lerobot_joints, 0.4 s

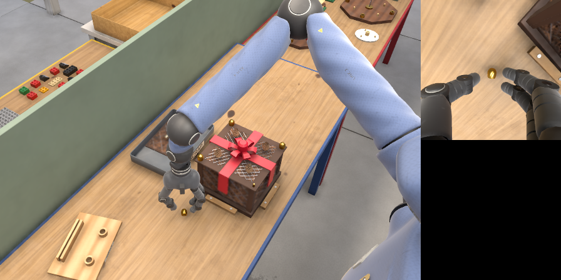R joints 113 22 -126 111 -57 11 -48, 699 -68 52, -1 0 -100, -73 -69 1, 40, tips 0 -32 177, 15 31 178, -15 31 178. Torso joints 635. Base. Camera 172 504 1161, 41 -56 -72, -79 -61 2
{"j1.pos": 113.3, "j2.pos": 21.8, "j3.pos": -126.5, "j4.pos": 110.8, "j5.pos": -57.2, "j6.pos": 11.5, "j7.pos": -48.0, "grip.pos": 26, "thumb_x.pos": 0.0, "thumb_y.pos": -31.8, "thumb_z.pos": 176.6, "index_x.pos": 15.2, "index_y.pos": 30.8, "index_z.pos": 178.2, "middle_x.pos": -15.2, "middle_y.pos": 31.1, "middle_z.pos": 178.1, "t1.pos": 634.7, "forward.pos": 0.0, "left.pos": 0.0, "turn_left.pos": 0.0}

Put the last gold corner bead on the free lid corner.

{"j1.pos": 111.6, "j2.pos": 21.4, "j3.pos": -126.9, "j4.pos": 110.3, "j5.pos": -56.6, "j6.pos": 9.5, "j7.pos": -47.6, "grip.pos": 13, "thumb_x.pos": 0.0, "thumb_y.pos": -18.0, "thumb_z.pos": 173.6, "index_x.pos": 15.2, "index_y.pos": 19.2, "index_z.pos": 176.2, "middle_x.pos": -15.2, "middle_y.pos": 19.6, "middle_z.pos": 176.1, "t1.pos": 634.7, "forward.pos": 0.1, "left.pos": 0.0, "turn_left.pos": 0.0}
